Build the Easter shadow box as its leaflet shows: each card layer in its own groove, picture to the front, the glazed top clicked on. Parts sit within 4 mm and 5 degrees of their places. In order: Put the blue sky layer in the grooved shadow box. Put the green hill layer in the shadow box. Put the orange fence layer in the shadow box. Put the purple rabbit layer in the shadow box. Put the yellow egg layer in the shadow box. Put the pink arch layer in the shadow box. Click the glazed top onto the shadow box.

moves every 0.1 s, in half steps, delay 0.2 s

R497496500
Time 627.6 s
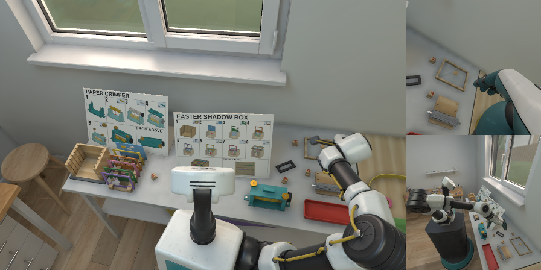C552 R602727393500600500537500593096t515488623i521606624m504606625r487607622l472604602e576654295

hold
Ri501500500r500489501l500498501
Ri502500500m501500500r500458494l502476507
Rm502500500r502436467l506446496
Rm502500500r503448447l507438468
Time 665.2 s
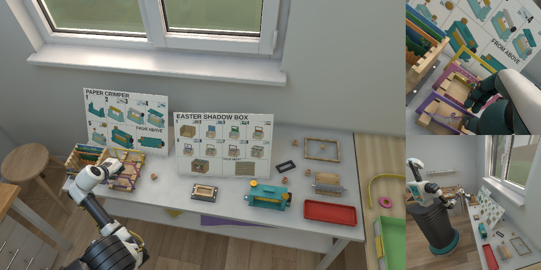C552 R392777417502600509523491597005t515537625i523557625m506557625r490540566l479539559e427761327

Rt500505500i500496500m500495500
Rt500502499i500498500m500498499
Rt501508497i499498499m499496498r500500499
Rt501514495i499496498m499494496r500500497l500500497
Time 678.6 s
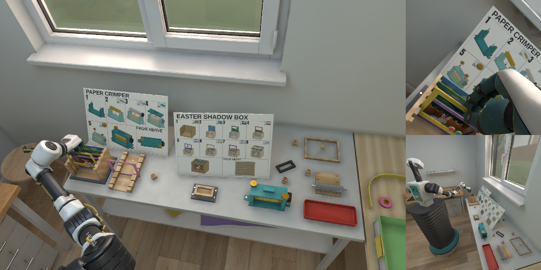C552 R351764438502599516516484597000t515541625i523554625m507552626r490543556l478542551e392739341

R498538496514500497500
R500528497
R500520497
R500508497501500501500
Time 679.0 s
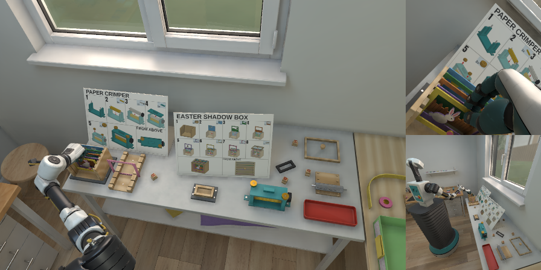C552 R351774438505596527516473595000t515541625i524554625m507553626r490543556l478542551e394743338

R500500497
hold
hold
R500496497t500508498i499497499m499496498
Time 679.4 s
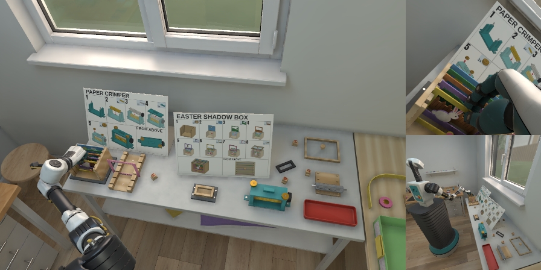C552 R351776438504596527516472595000t515541625i524554625m507553626r490543556l478542551e394743338

R500496494t499500500i500499500m500499500
R500490492t500498500i500502500m500502500
R498482490t500496500i500504500m500504500
R497468492t500491499i501510500m500509499r500499502l500499501
R503456494t500493499i500508499m499508498r500497503l501498505
R525448496497500500500i500504499m499505498r500498506l500499503
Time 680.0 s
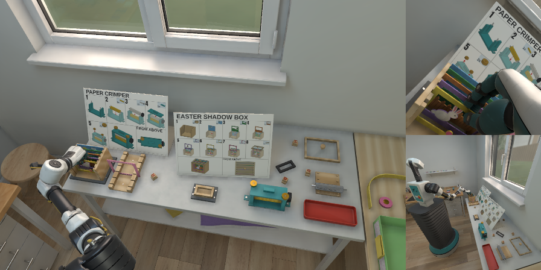C552 R351775437504596527516472595004t515538625i524558626m507557627r490543556l478542551e394744337

R554450495494502500500t500499500i499498500m499500500r500499504l501498505
R582466494490504502500i500497500l500500503
R600486492487504502500r500500502
R610496493487504502500m500499500r500500502l500500502
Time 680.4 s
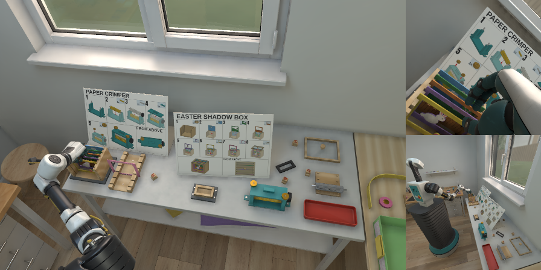C552 R358765436504597525517475595015t515532624i524563625m506563625r490540561l478540556e399746338

R610496493487504502500r500500502
R607496493485506502500r500500502
R603500492485506502500r500500502l501500501
R580518493490504502500r500500502
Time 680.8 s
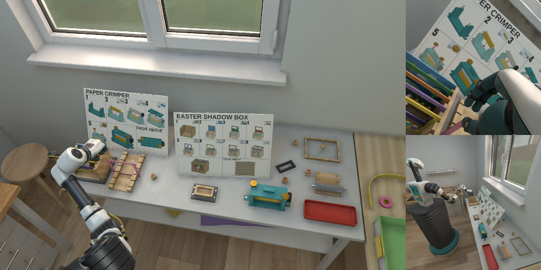C552 R380765435502599516520484597014t515532624i524561625m506561626r490540564l478540558e416752341

R552538494494502500500
R525544496l500499501
R507538498
R500530497500500500500
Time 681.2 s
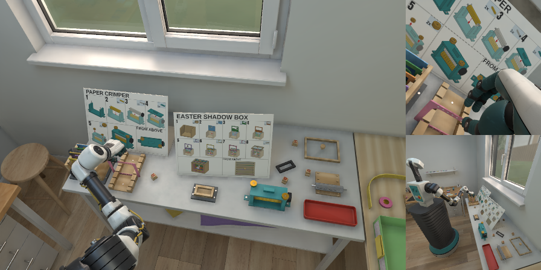C552 R395771434502600509523491597014t515532624i524561625m506561626r490540566l479540559e428755341

R498522496
R500512497
hold
hold
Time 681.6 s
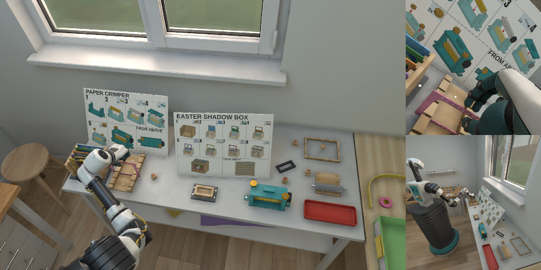C552 R395777434502600508523492597014t515532624i524561625m506561626r490540566l478539560e429756340

hold
Rt500505500i500496500m500494500
hold
Rt500505500i500496500m500494500
Rt500505500i500495500m500494500
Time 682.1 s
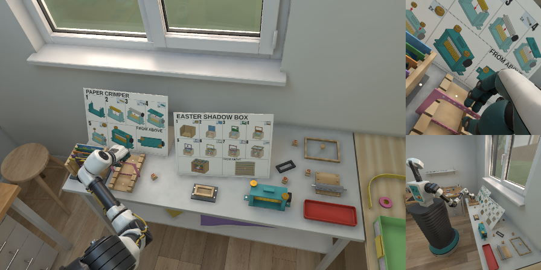C552 R395778434502600508523491597007t515536625i524558625m506557626r490540566l478539560e429756340

Rt500505500m500495500
Rt500505500i500495500
R500488497t501503499i499499500m500497499
R500472497t501509497i499497499m500495497r500500499l501500498
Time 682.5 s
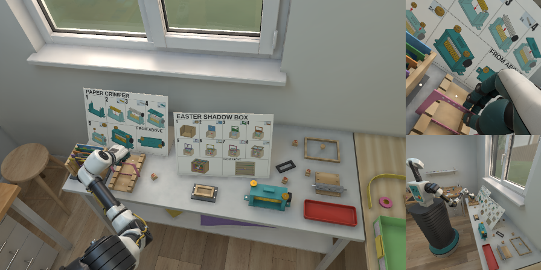C552 R395777434502600509523491597000t515539625i524554626m506553627r490540566l478539560e429756340

R501452499t502514494i498495497m499492495r500500497
R501438499t501515494i499494497m499492495l501501497
R500420497t501515495i499494498m499491496r500500497
R497406497r500500497l501500497
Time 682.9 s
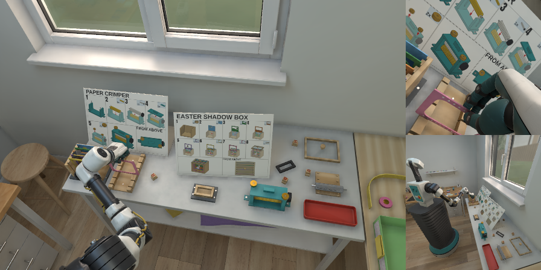C552 R396770434502600509523491597000t515540624i523553625m506552625r490540563l479539558e428754342

R491400497l500500498
R480404498t501515494r500500497l500500498
R455426496r500501497l500500498
R423462497
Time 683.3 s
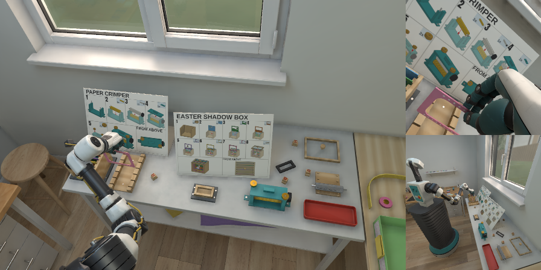C552 R394751434502600509523491597000t515540625i524553625m507552626r490540560l479540555e423749349

R402490496r500501497l500501498
R397498497
R398498495
R399498496r500501499l500501499
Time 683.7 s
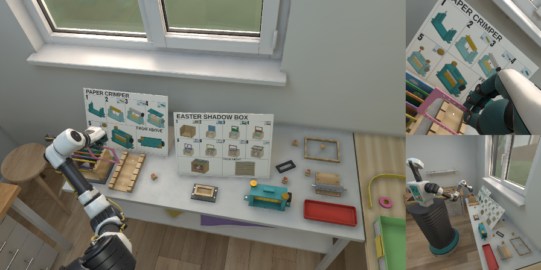C552 R376747434502600508523492597000t515540624i524553625m507552626r490541557l478540552e404743347

R405500496
R409500497
R429506497r499501499l500501499
R459516497
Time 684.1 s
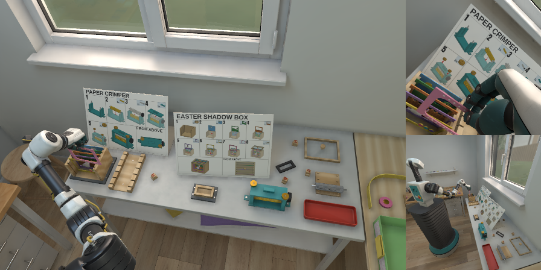C552 R356747433502600508523492597000t515540624i524553625m507552626r490542556l478541551e390734345

R484518496
R496508496
hold
hold
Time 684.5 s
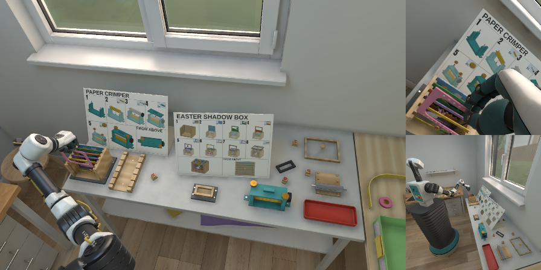C552 R350750433502600508523491597000t515540624i524553625m507552626r490543556l478542551e388733344

R500498497501496501500
R500498497501492501500
R501500499501492501500
R501498499501494501500
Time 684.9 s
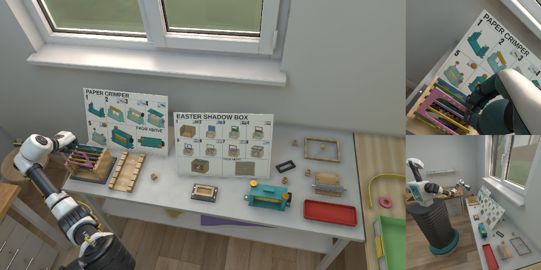C552 R350751433501600509520491598000t515540624i524553625m507552626r489543556l478542551e388733344

R501500499500496500500
R500500497500496500500
R500500497
R500502497
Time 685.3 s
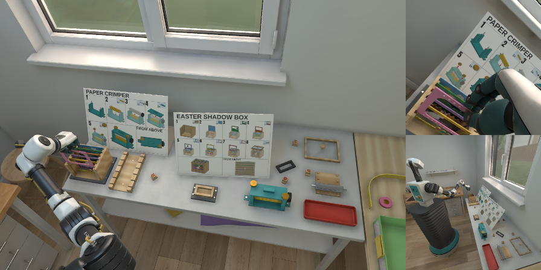C552 R350752434500600509517491598000t515540624i524553625m507552626r489543556l478542551e389734343

R500504497
R500506497
R500508497
R500508497
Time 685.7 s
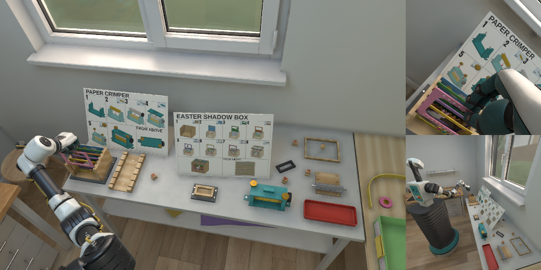C552 R350753434500600509516491598000t515540624i524553625m507552626r489543556l478542551e389735343

R501504496
hold
R500496497
Rt500514495m499491495
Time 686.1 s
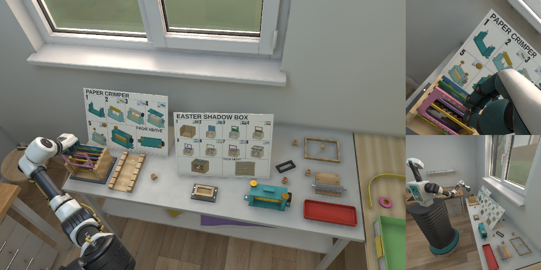C552 R350755433500600509516491598000t515540624i524553625m507552626r489543556l478542551e390736343

hold
R500504497
R500516494503500500500
R500532494507502498500
R498544493513500498500
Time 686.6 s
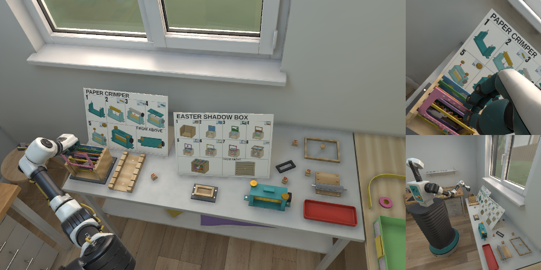C552 R350756433500600510516490598000t515540624i524553625m507552626r489543556l478542551e390736342

R498554493515500498500
R498558493518500495500
R498554493518500495500
R500546494515500498500
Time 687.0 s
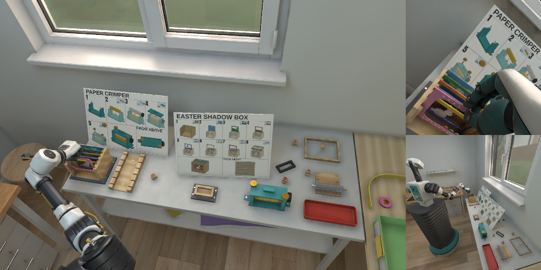C552 R350767433502598520516480597000t515540624i524553625m507552626r489543556l478542551e392742337

R501534496511500500500
R500524497
R500516497
hold
